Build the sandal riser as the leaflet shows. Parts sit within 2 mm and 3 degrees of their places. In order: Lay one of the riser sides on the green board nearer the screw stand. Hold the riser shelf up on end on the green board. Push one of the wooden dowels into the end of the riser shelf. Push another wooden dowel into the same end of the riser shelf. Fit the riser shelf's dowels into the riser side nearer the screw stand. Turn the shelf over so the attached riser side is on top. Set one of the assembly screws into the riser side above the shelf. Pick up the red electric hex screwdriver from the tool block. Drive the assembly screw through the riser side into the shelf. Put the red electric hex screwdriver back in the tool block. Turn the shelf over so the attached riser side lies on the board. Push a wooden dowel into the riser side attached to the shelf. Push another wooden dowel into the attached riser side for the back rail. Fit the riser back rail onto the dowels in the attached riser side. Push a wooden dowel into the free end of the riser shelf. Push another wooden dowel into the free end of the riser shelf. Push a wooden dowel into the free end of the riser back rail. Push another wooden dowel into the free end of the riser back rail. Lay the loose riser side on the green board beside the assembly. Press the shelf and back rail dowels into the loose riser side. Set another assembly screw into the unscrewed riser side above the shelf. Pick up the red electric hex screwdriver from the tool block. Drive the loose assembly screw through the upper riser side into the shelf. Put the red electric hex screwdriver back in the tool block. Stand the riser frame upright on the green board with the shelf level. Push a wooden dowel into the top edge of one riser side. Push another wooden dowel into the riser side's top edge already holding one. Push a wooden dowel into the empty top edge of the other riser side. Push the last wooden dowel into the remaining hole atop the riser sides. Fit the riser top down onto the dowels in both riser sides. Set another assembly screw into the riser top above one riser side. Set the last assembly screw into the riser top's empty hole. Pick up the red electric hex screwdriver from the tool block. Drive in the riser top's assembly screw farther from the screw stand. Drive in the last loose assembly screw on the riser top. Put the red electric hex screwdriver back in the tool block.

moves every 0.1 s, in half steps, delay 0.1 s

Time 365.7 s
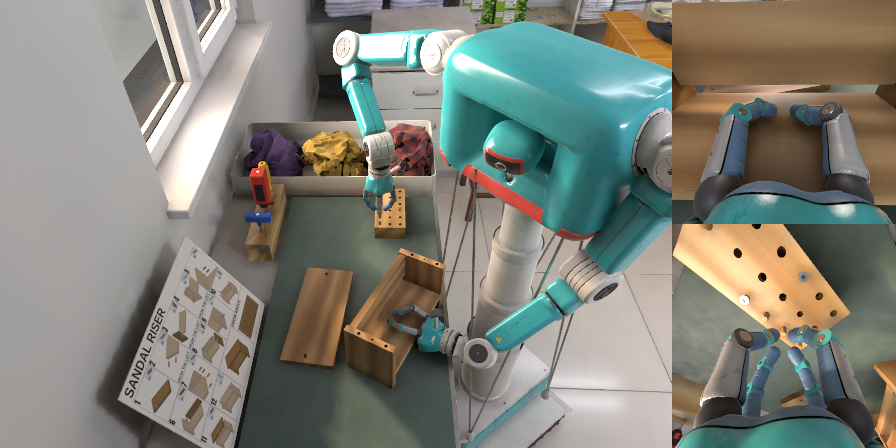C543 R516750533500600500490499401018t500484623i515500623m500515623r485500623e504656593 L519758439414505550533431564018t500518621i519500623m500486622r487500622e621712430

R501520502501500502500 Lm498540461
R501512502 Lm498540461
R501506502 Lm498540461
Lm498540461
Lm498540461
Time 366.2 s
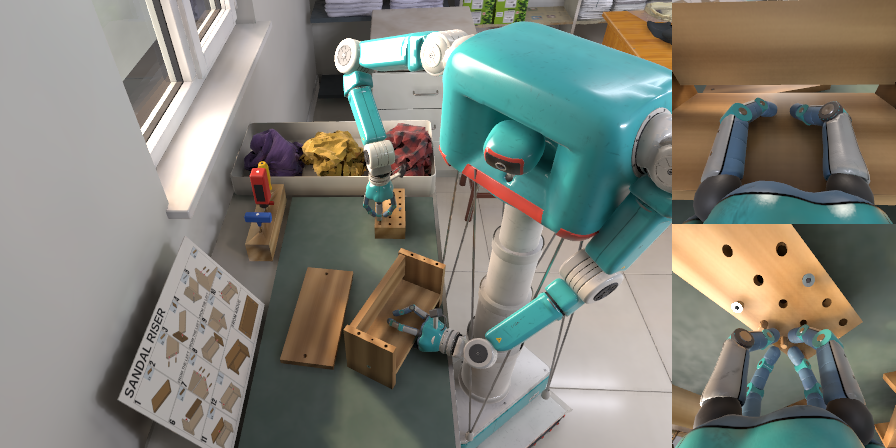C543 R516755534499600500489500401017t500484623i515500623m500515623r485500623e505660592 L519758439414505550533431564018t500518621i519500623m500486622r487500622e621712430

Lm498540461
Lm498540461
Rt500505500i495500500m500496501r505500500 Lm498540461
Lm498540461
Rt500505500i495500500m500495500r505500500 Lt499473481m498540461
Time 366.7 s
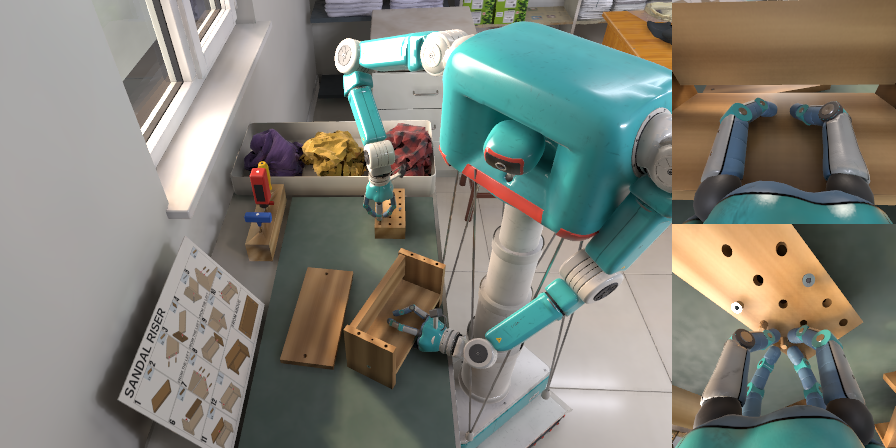C543 R516755534499600500489500401014t500486623i514500623m500514623r486500623e505660592 L519758439414505550533431564018t500518621i519500623m500486622r487500622e621712430

Rt500505500i495500500m500494500r505500500 Lt499473481m498540461
Rt500505500i495500500m500494500r505500500 Lt499473481m498540460
Rt500505500i495500500m500494500r505500500 Lt499473481m498540460
Rt500502498i497500498m500496497r503500498 Lt499473481m498540460
Rt500506496i492500495m500491494r508500495 Lt499473481m498540460
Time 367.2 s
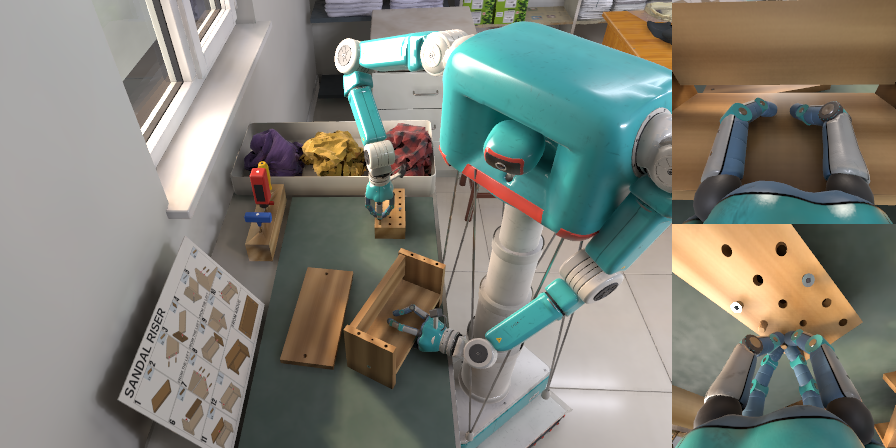C543 R516755533499600500490500401004t500491624i509500624m500509625r491500624e505660592 L519758439414505550533431564019t500518621i519500623m500486622r487500622e621712430

Rt500509494i487500492m500486491r513500492 Lt499473481m498540460
Rt500510494i486500492m500485491r514500492 Lt499473481m498540460
Ri487500492m500486492r513500492 Lt499473481m498540460
Rt500509495 Lt499473481m498540460
Lt499473481m498540460
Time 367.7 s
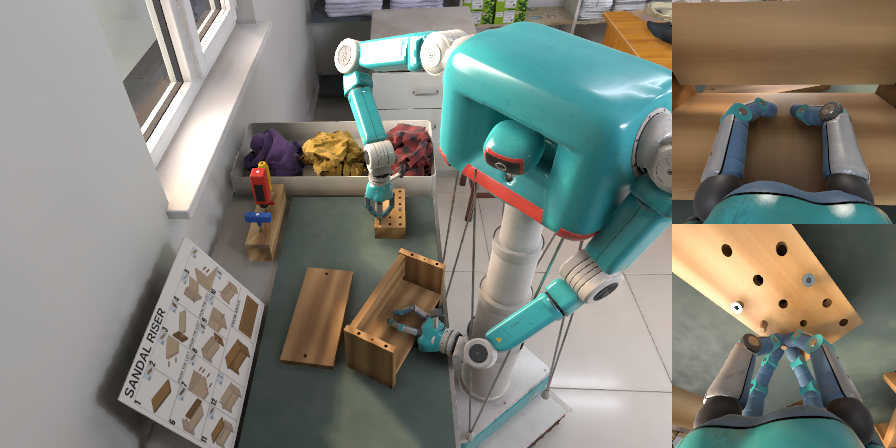C543 R516755534499600500490500401003t500492623i508500623m500508623r492500623e505660592 L519758439414505550533431564019t500518621i519500623m500486622r487500622e621712430

Lt499473481m498540460
Lt499473481m498540460
R502496499 Lt499473481m498540460
R502488499 Lt499473481m498540460
R500474497 Lt499473481m498540460
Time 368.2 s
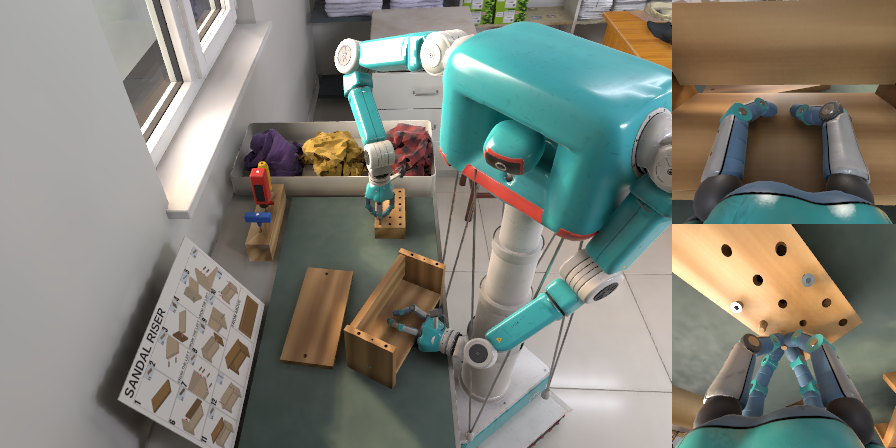C543 R516755533499600500490500401003t500492623i508500623m500508623r492500623e505660592 L519758439414505550533431564019t500518621i519500623m500486622r487500622e621712430

R496458493500498500500 Lt499473481m498540460
R492450478500496497500 Lt499473481m498540460
R483450447500490497500 Lm498540460
R473454416499484496500 Lm498540460
R467458393498478494500 Lm498540461
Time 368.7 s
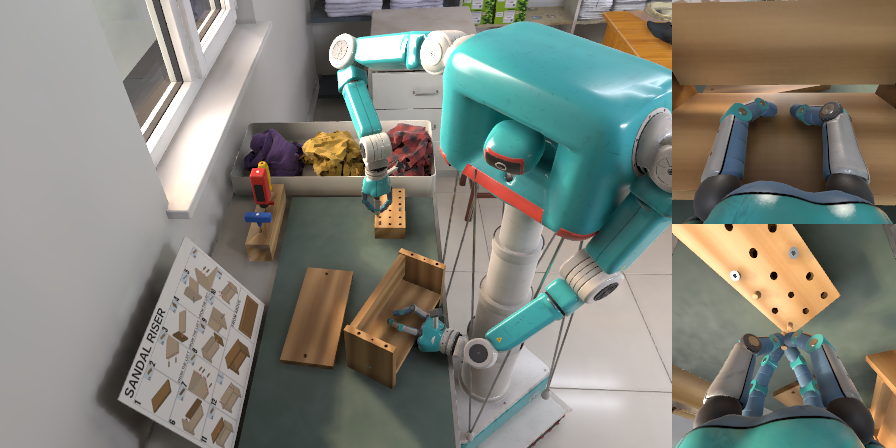C543 R513744525501600500495500400003t500492623i508500623m500508623r492500623e501657590 L519758439414505550533431564019t500518621i519500623m500486622r487500622e621712430

R465462384498476494500 Lt499473482m498540461
R467460377498474494500 Lt499473482m498540461
R471458376496472495500 Lm498540460
R474456377496472495500 Lm498540460
R480456377496472495500 Lm498540460
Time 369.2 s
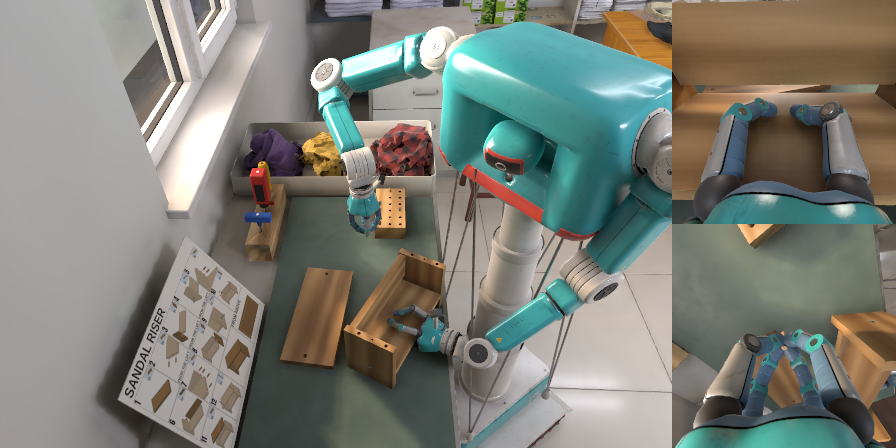C543 R505733493506600499519497402003t500492623i508500623m500508623r492500623e489664566 L519758439414505550533431564019t500518621i519500623m500486622r487500622e621712430

R484456376495470494500 Lm498540460
R490454377493470495500 Lm498540460
R494454376492468496500 Lm498540460
R500454376492468496500 Lt499473482i459499462m498540460
R507456376492466499500 Lt499473482i459499462m498540460
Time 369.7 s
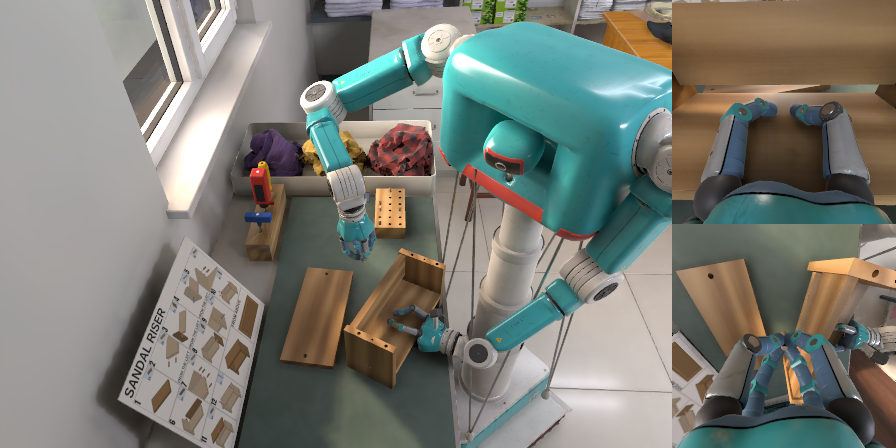C543 R501722459512599496546491412003t500492623i508500623m500508623r492500623e483664536 L519758439414505550533431564019t500518621i519500623m500486622r487500622e621712430

R514458375490464500500 Lt499473482i459499462m498540460
R522462376490464503500 Lt499473482i459499462m498540460
R528472376488464507500 Lt499473482i459499462m498540460
R532488378486462511500e545478391 Lt499473482i459499462m498540460
R532506384486462514500 Lt499473482i459499462m498540460
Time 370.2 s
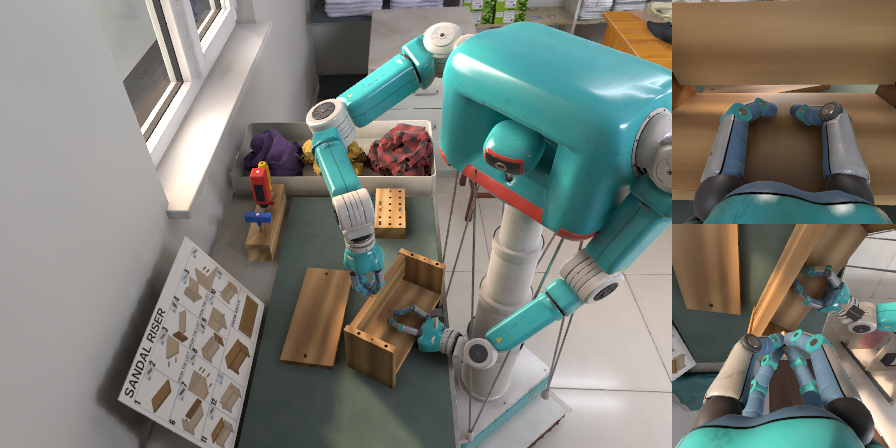C543 R506713425512599492573486433003t500492623i508500623m500508623r492500623e488659505 L519758439414505550533431564019t500518621i519500623m500486622r487500622e621712430

R525524404489466514500 Lt499473482i459499462m498540460
R520536432490474513500 Lt499473482i459499462m498540460
R511532463494486508500 Lt499473482i459499462m498540460
R504522486 Lt499473482i459499462m498540460
R502510499498500501500 Lt499473482i459499462m498540460
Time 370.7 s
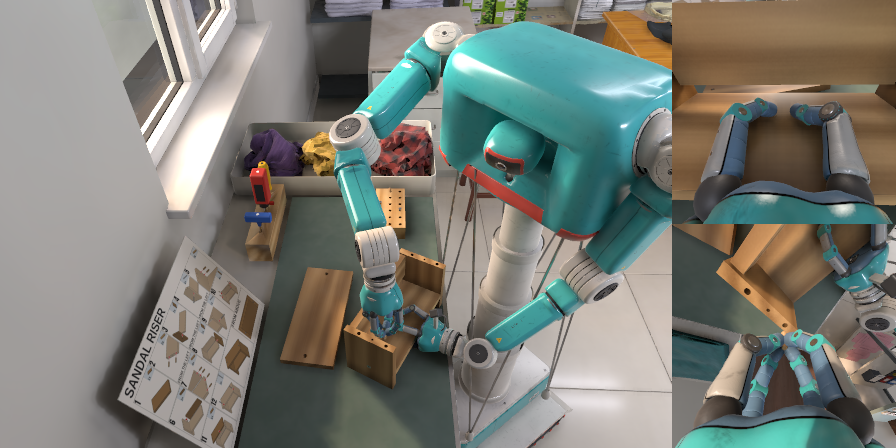C543 R511720406505599486588489453003t500492623i508500623m500508623r492500623e501658485 L519758439414505550533431564019t500518621i519500623m500486622r487500622e621712430

Lt499473482i459499462m498540460
Lt499473482i459499462m498540460
Rm500485491r512500493 Lt499473482i459499462m498540460
Lt499473482i459499462m498540460
R501500502 Lt499473482i459499462m498540460r539499458
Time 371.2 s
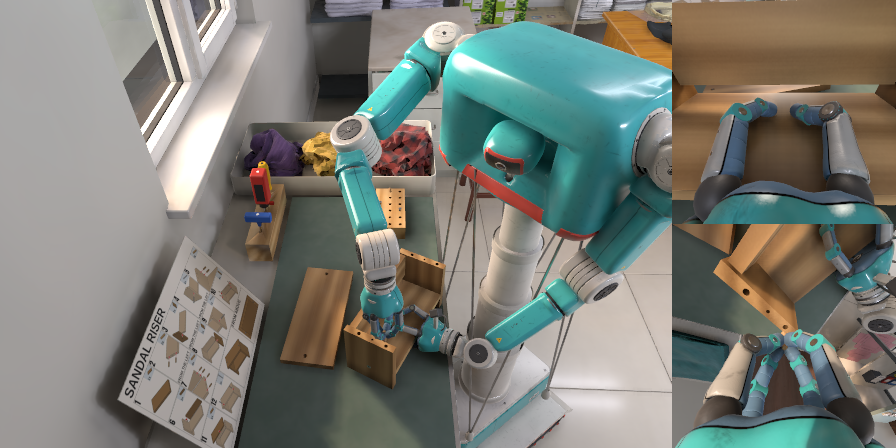C543 R511721406504599485588489453003t500492623i508500623m500508623r492500623e502659485 L519758439414505550533431564019t500518621i519500623m500486622r487500622e621712430

R503502500 Lt499473482i459499462m498540460r539499458
R504506499500498500500 Lt499473482i459499462m498540460r539499458
R504510499 Lt499473482i459499462m498540460r539499458
R503514500 Lt499473482i459499462m498540460r539499458
R503514500 Lt499473482i459499462m498540460r539499458
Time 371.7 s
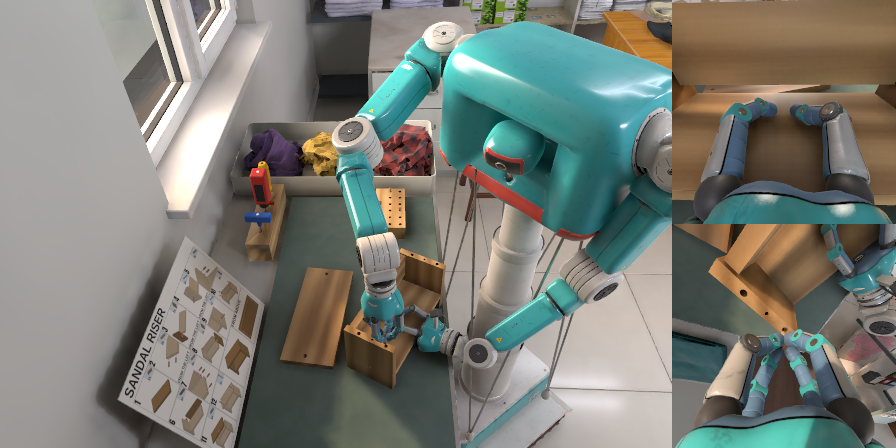C543 R511723405504599486588489454003t500492623i508500623m500508623r492500623e503660485 L519758439414505550533431564019t500518621i519500623m500486622r487500622e621712430

R504512499 Lt499473482i459499462m498540460r539499458
R504508499 Lt499473482i459499462m498540460r539499458
R502504499 Lt499473482i459499462m498540460r539499458
R500504503 Lt499473482i459499462m498540460r539499458
Ri489500494 Lt499473482i459499462m498540460r539499458
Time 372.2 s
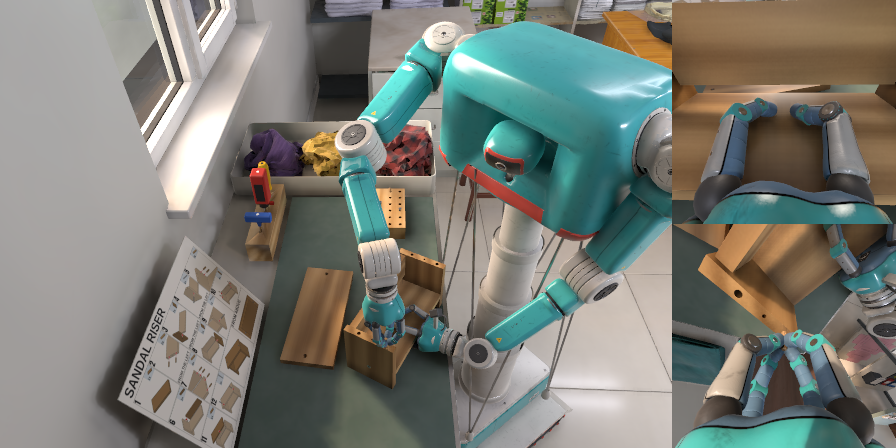C543 R512726404504599485588489454003t500492623i508500622m500508623r492500623e504661484 L519758439414505550533431564019t500518621i519500623m500486622r487500622e621712430

Lt499473482i459499462m498540460r539499458
R500502503 Lt499473482i459499462m498540460r539499458
Lt499473482i459499462m498540460r539499458
Rt500505497i493500496m500490494r509500495 Lt499473482i459499462m498540460r539499458
R500500503t500501499i498500499m500498499r502500499 Lt499473482i459499462m498540460r539499458
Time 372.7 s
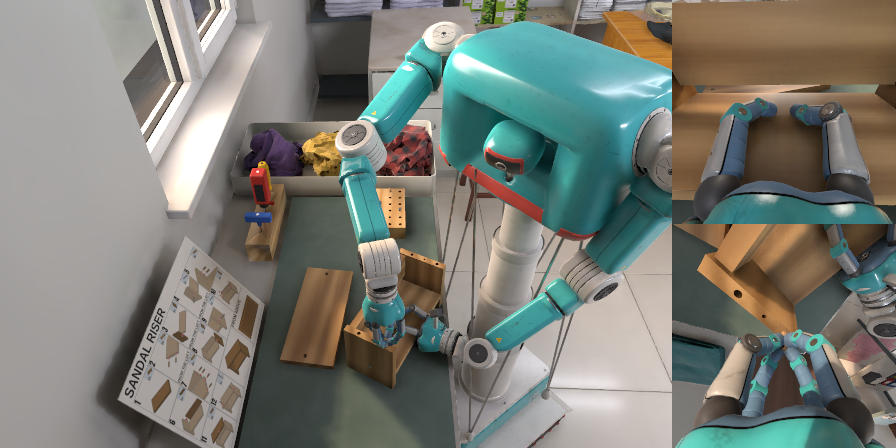C543 R512726404504599485588489454003t500492623i508500622m500508623r492500623e504661484 L519758439414505550533431564019t500518621i519500623m500486622r487500622e621712430

R500498503503500500500t500499500i501500500m500501500r499500500 Lt499473482i459499462m498540460r539499458
R500492503507500502500t500498500i502500500m500502500r498500500 Lt499473482i459499462m498540460r539499458
R501486502510500502500t500496500i503500500m500503500r497500500 Lt499473482i459499462m498540460r539499458
R503480497514500504500t500497500 Lt499473482i459499462m498540460r539499458
R503476497515500506500 Lt499473482i459499462m498540460r539499458
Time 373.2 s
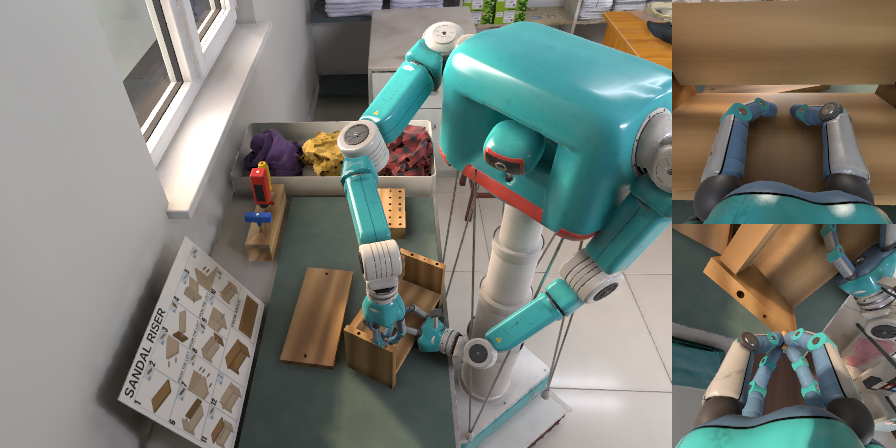C543 R512725405503600491588493453009t500489623i510500623m500512624r489500623e506660482 L519758439414505550533431564019t500518621i519500623m500486622r487500622e621712430

R503480497514500504500t500499500 Lt499473482i459499462m498540460r539499458
R502486499510500502500t500499500i501500500 Lt499473482i459499462m497540460r539499458
Ri501500500 Lt499473482i459499462m497540460r539499458
R503496500501500502500r499500500 Lt499473482i459499462m497540460r539499458
Lt499473482i459499462m497540459
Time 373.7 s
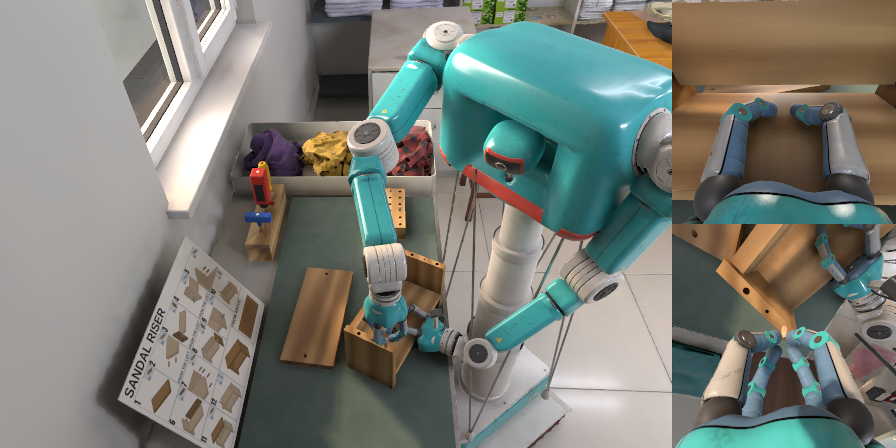C543 R512722404501600500588499453012t500487623i512500623m500513624r488500623e511656476 L519758439414505550533431564019t500518621i519500623m500486622r487500622e621712430

Lt499473482i459499462m497540459
Rt500504501i496500501m500494500r505500500 Lt499473482i459499462m497540459
Lt499473482i459499462m497540459
Rt500505500i495500500m500493499r506500499 Lt499473482i459499462m497540459
Rt500506499i494500499m500493499r506500499 Lt499473482i459499462m497540459
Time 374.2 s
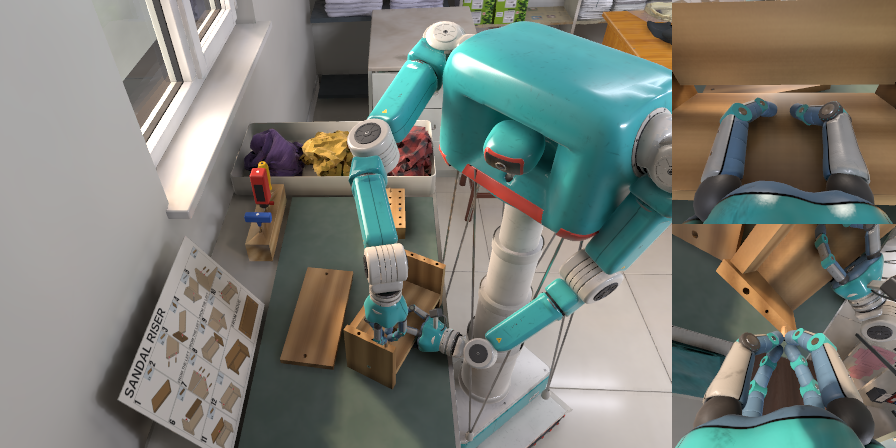C543 R512722404500600500588500453005t500490624i510500624m500509624r490500624e511656476 L519758439414505550533431564019t500518621i519500623m500486622r487500622e621712430

R501498502t500506499i494500499r506500499 Lt499473482i459499462m497540459
R501500502i494500499 Lt499473482i459499462m497540459
R501506502t500505497i492500496m500492495r507500496 Lt499473482i459499462m497540459
R501516502t500506497i491500496m500490495r508500496 Lt499473482i459499462m497540459
R503528503r508500496 Lt499473482i459499462m497540459
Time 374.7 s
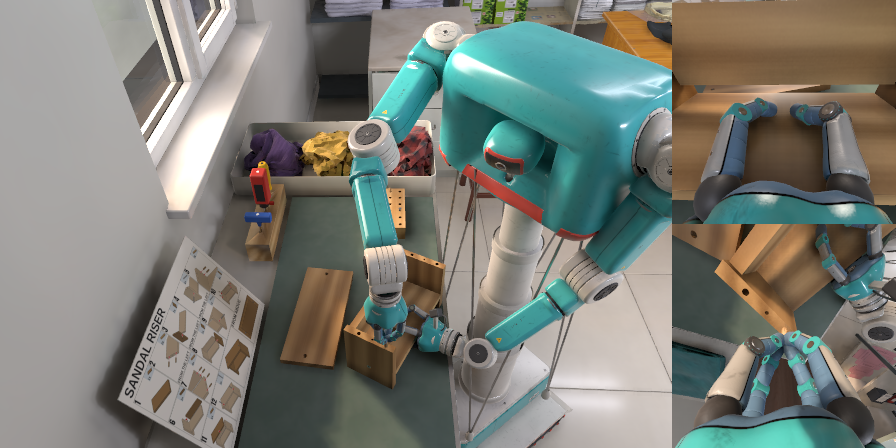C543 R512723404500600500588500453000t500493624i508500624m500507624r492500624e511656476 L519758439414505550533431564019t500518621i519500623m500486622r487500622e621712430

R501540507t500506497i490500495m500489495r510500495 Lt499473482i459499462m497540459
R500550510t500507497i489500494m500488494r510500495 Lt499473482i459499462m497540459
R500552510 Lt499473482i459499462m497540459
R500546510t500508496m500486493r512500494 Lt499473482i459499462m497540459
R500532510t500509495i488500493m500485492r513500493 Lt499473482i459499462m497540459
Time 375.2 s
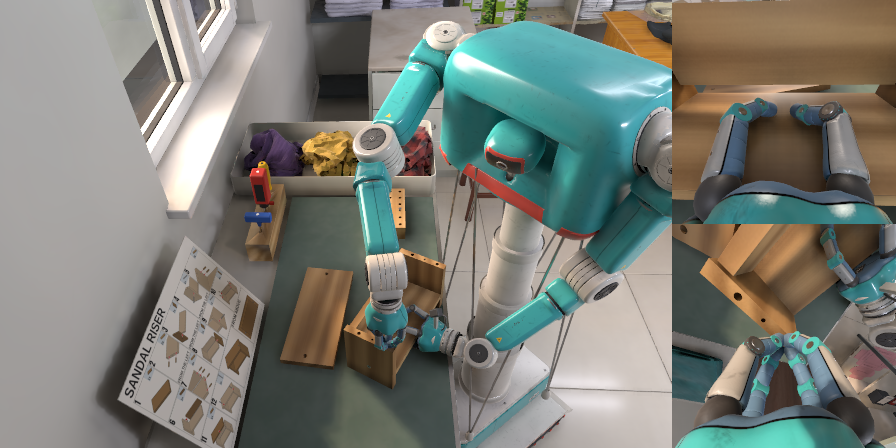C543 R512728404500600499588500453001t500493624i506500623m500508625r492500624e513659476 L519758439414505550533431564019t500518621i519500623m500486622r487500622e621712429

R499514506 Lt499474483i459499462m497540459r539499458
R498492504t500512493i486500492m500483490r517500490 Lt499474483i459499462m497540459r539499458
R498472501t500512493i485500491m500481489r518500490 Lt499473482i459499462m497540459
R499464498t500513493i484500491m500479488r520500489 Lt499473482i459499462m497540459
R502468499t500510494i487500492m500483490r515500491 Lt499473482i459499462m497540459
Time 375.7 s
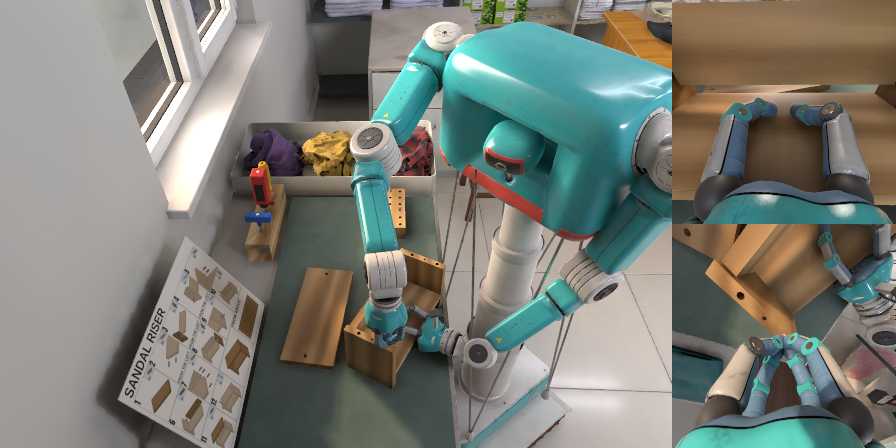C543 R512725404500600500588500453000t500495623i504500622m500505624r494500623e512659476 L519758439414505551534431564019t500518621i519500623m500486622r487500622e621712430

Rt500511494i485500491m500482489r516500490 Lt499474483i459499462m497540459r539499458
Rt500513492i483500489m500480487r518500488 Lt499474483i459499462m497540459r539499458
R501496502i482500488m500478485r519500487 Lt499474483i459499462m497540459r539499458
Rt500515490i481500487m500477484r520500486 Lt499474483i459499462m497540459r539499458
Rt500516490i479500486m500476483r522500485 Lt499474483i459499462m497540459r539499458
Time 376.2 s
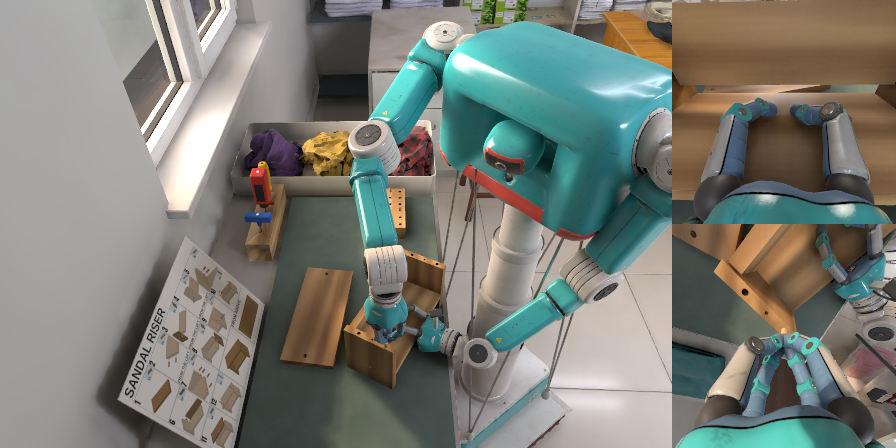C543 R512723404500600500588500453000t500494624i505500623m500506625r494500624e511657476 L519758439414505550534431564019t500518621i519500623m500486622r487500622e621712430

Rt500515491i480500487m500477484r521500486 Lt499474483i459499462m497540459r539499458
Rt500508495i491500494m500487492r511500494 Lt499474483i459499462m497540459r539499458
Rt500504497i496500497m500492495r506500497 Lt499474483i459499462m497540459r539499458
R499496506t500503497m500493495r505500497 Lt499474483i459499462m497540459r539499458
R496494521499500498500t500500498i501500499m500498497r501500498e471498518 Lt499474483i459499462m497540459r539499458
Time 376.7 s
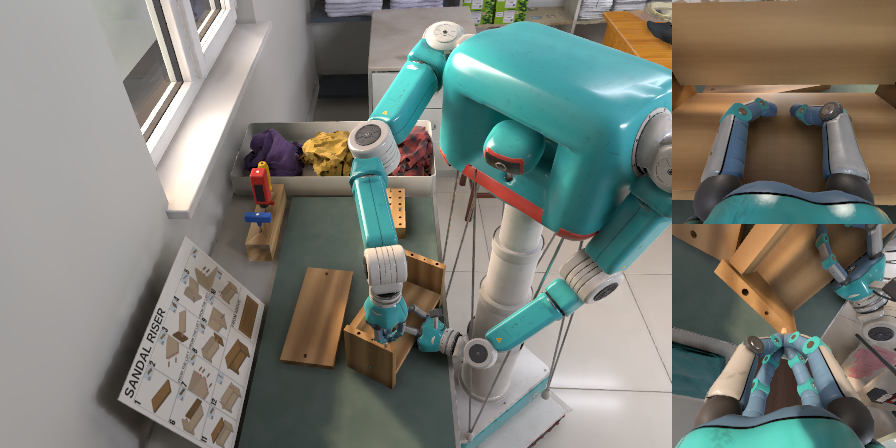C543 R512723404500600500588500453001t500493624i506500623m500507625r493500624e511657476 L519758439414505550534431564019t500518621i519500623m500486622r487500622e621712430

R493492545499500496500t500494499i507500500m500506498r494500499 Lt499474483i459499462m497540459r539499458
R486486578499500493500t500491500i511500501m500509499r491500500 Lt499474483i459499462m497540459r539499458
R481484603500500490500t500492500i510500501 Lt499474483i459499462m497540459r539499458
R475486618501500489500r494500500 Lt499474483i459499462m497540459r539499458
R476490626501498489500i503500500 Lt499474483i459499462m497540459r539499458
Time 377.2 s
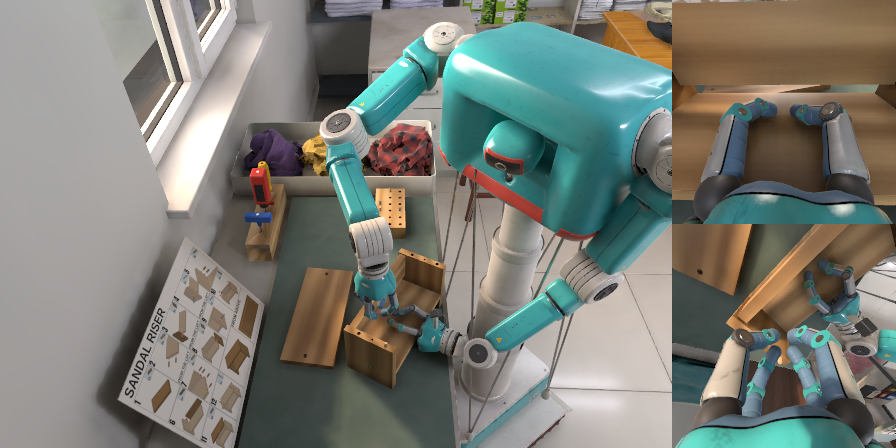C543 R508720423506600499588495453017t500484623i515500623m500515623r485500623e496659492 L519758439414505551534431564019t500518621i519500623m500486622r487500622e621712430

R474494627501498489500m500501500r499500500 Lt499474483i459499462m497540459r539499458
R474500627501498489500t500501500i499500500e456500624 Lt499474483i459499462m497540459r539499458
R473504625500500490500 Lt499474483i459499462m497540459r539499458
R476506626501500492500m500499500 Lt499474483i459499462m497540459r539499458
R479510626501500494500 Lt499474483i459499462m497540459r539499458
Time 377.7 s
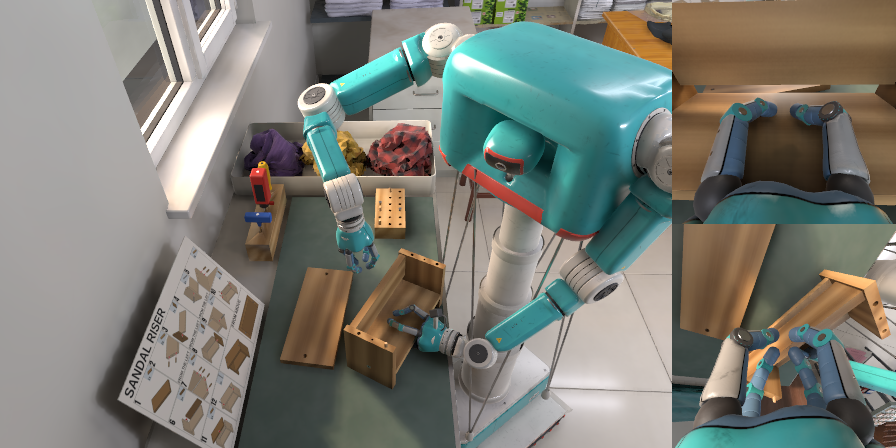C543 R501721457515599499587486453019t500484623i516500623m500516623r484500623e482660525 L519758439414505551534431564019t500518621i519500623m500486622r487500622e621712430

R479514626501498494500 Lt499474483i459499462m497540459r539499458
R482518626 Lt499474483i459499462m497540459r539499458
R489522625 Lt499474483i459499462m497540459r539499458
R494524626 Lt499474483i459499462m497540459r539499458
R500526627501500502500 Lt499474483i459499462m497540459r539499458
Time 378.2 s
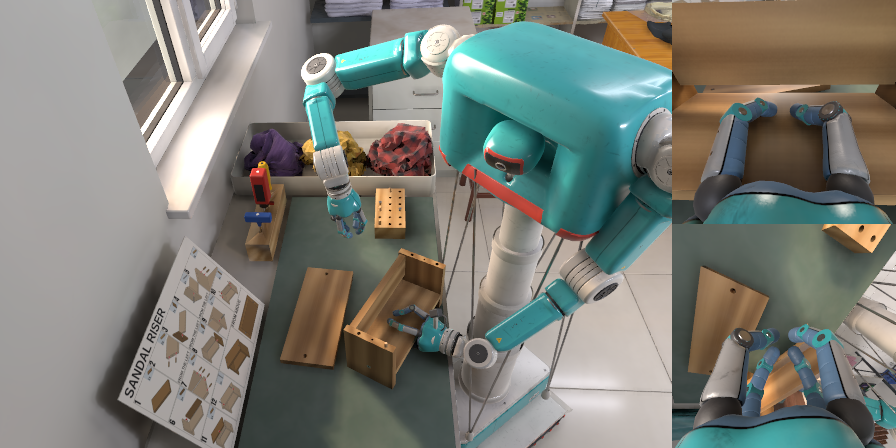C543 R496726491518598499587484454018t500484623i516500623m500515623r484500623e483656558 L519758439414505550534431564019t500518621i519500623m500486622r487500622e621712430

R509526625501500504500 Lt499474483i459499462m497540459r539499458
R518528623499500506500 Lt499474483i459499462m497540459r539499458
R525530622499500506500 Lt499474483i459499462m497540459r539499458
R533530620501500507500 Lt499474483i459499462m497540459r539499458
R545530615502500509500 Lt499474483i459499462m497540459r539499458
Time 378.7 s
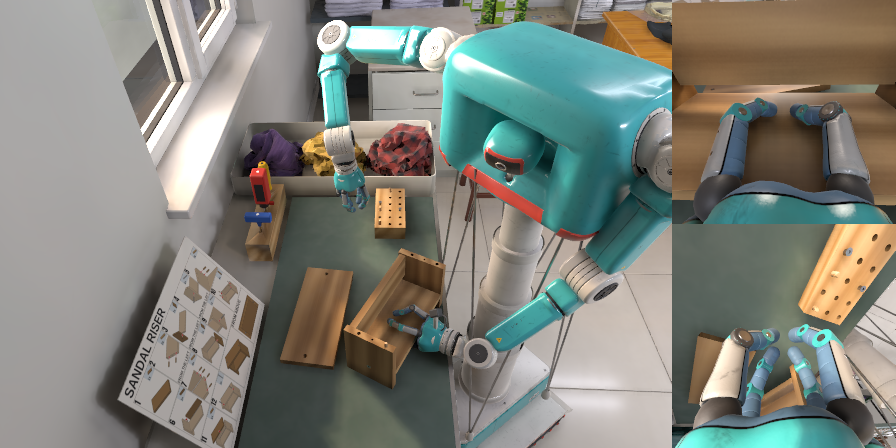C543 R500734524514599499588487454018t500484623i516500623m500515623r484500623e494646585 L519758439414505550533431564019t500518621i519500623m500486622r487500622e621712429

R554530611500502510500 Lt499474483i459499462m497540459r539499458
R565528607500502510500 Lt499474483i459499462m497540459r539499458
R572526601500500510500 Lt499474483i459499462m497540459r539499458
R575524591500500510500 Lt499474483i459499462m497540459r539499458
R570520577500500510500 Lt499474483i459499462m497540459r539499458
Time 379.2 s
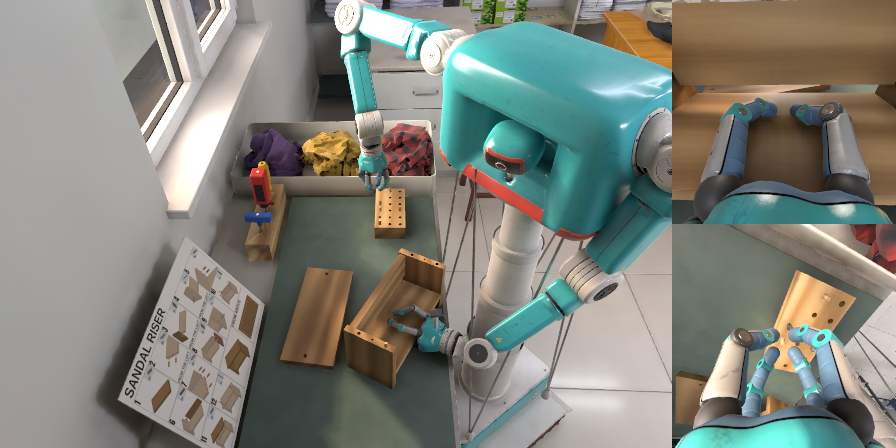C543 R516743552505600500588496453018t500484623i516500623m500515623r484500623e507635599 L519758439414505550533431564019t500518621i519500623m500486622r487500622e621712429

R554514554501500507500 Lt499474483i459499462m497540459r539499458
R533508535501500504500 Lt499474483i459499462m497540459r539499458
R515502516500500503500 Lt499474483i459499462m497540459r539499458
Lt499474483i459499462m497540459r539499458
Lt499474483i459499462m497540458r539499457
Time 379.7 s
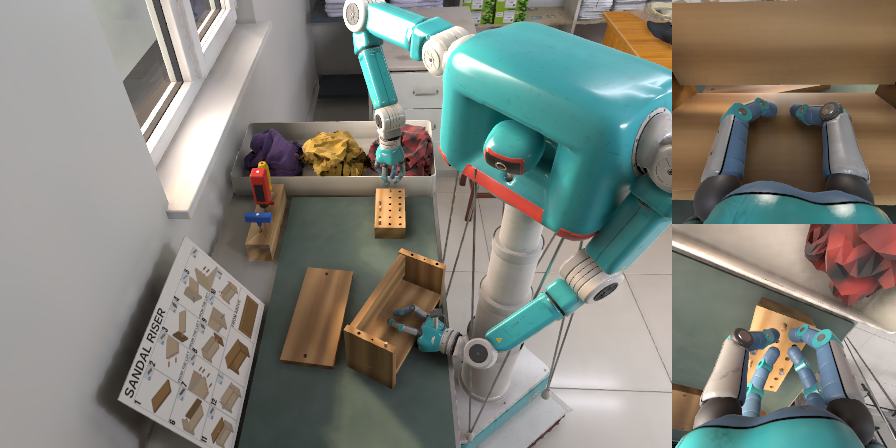C543 R526746563500600500588500452018t500484623i516500623m500515623r484500623e512634604 L519758439414505550533431564019t500518621i519500623m500486622r487500622e621712430

Lt499474483i459499462m497540458r539499457
Lt499474483i459499462m497540458r539499457
Lt499474483i459499462m497540458r539499457
R500498500 Lt499474483i459499462m497540458r539499457
Lt499474483i459499462m497540458r539499457
Lt499474483i459499462m497540458r539499457
Lt499474483i459499462m497540458r539499457
Lt499474483i459499462m497540458r539499457
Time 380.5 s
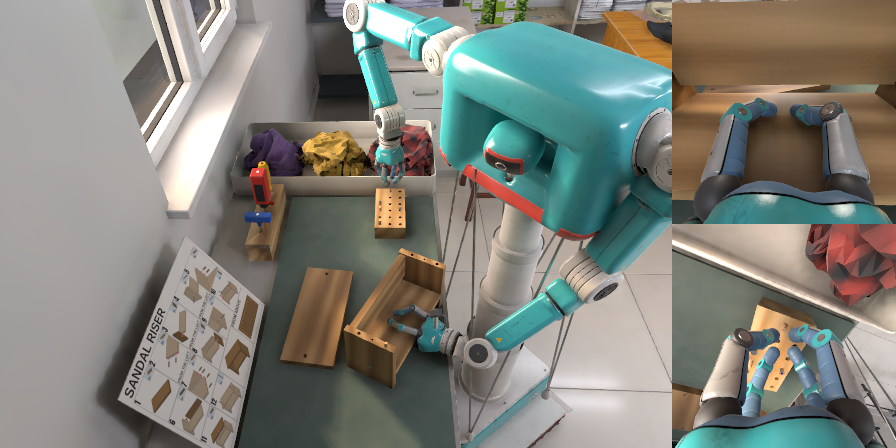C543 R525746563500600500588500453018t500484623i516500623m500515623r484500623e512634604 L519758439414505550533431564019t500518621i519500623m500486622r487500622e621712430

R500500500 Lt499474483i459499462m497540458r539499457
R500504500 Lt499474483i459499462m497540458r539499457
R501512502 Lt499474483i459499462m497540458r539499457
R501522502 Lt499474483i459499462m497540458r539499457
R503530500 Lt499474483i459499462m497540458r539499457
R503530500 Lt499474483i459499462m497540458r539499457
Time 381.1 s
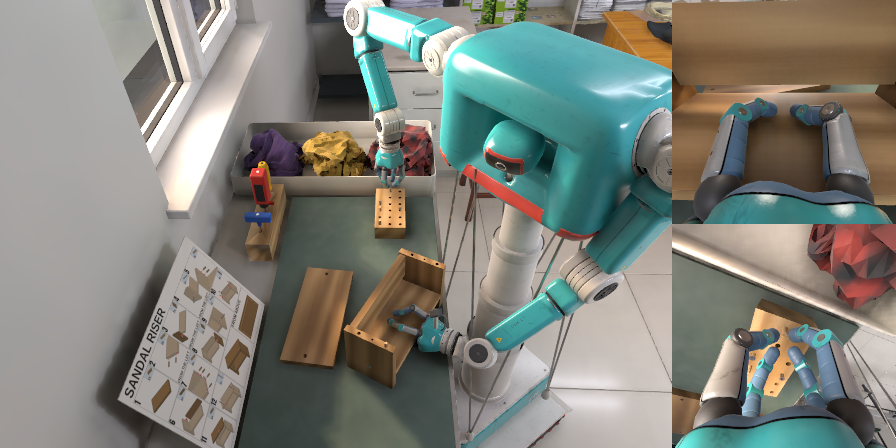C543 R525750563500600500588500453018t500484623i516500623m500515623r484500623e512637604 L519758439414505550533431564019t500518621i519500623m500486622r487500622e621712430

R503526500 Lt499474483i459499462m497540458r539499457
R503518500 Lt499474483i459499462m497540458r539499457
R501510502 Lt499474483i459499462m497540458r539499457
R501504502 Lt499474483i459499462m497540458r539499457
Lt499474483i459499462m497540458r539499457
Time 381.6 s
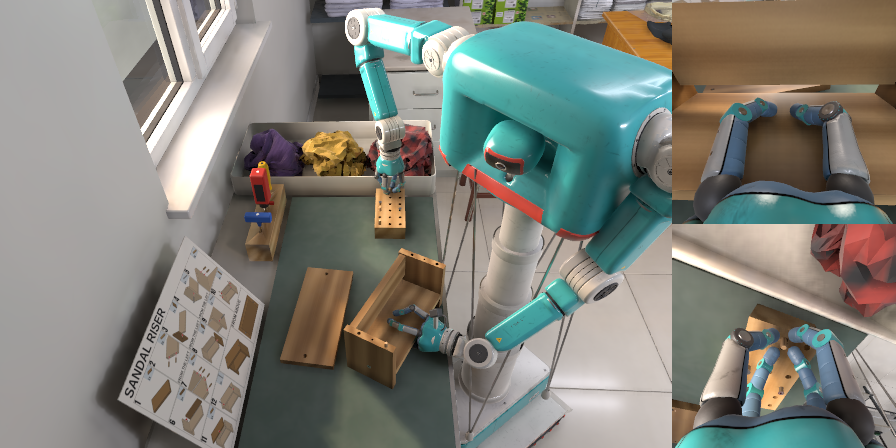C543 R526756563500600500588500453018t500484623i516500623m500515623r484500623e513643604 L519758439414505550533431564019t500518621i519500623m500486622r487500622e621712430

Lt499474484i459499463m497540459r539499458
Lt499474483i459499462m497540458r539499457
Rt500501500i498500500m500498500r502500500 Lt499474483i459499462m497540458r539499457
Rt500505500i494500500m500494500r506500500 Lt499474483i459499462m497540458r539499457
Lt499474483i459499462m497540458r539499457
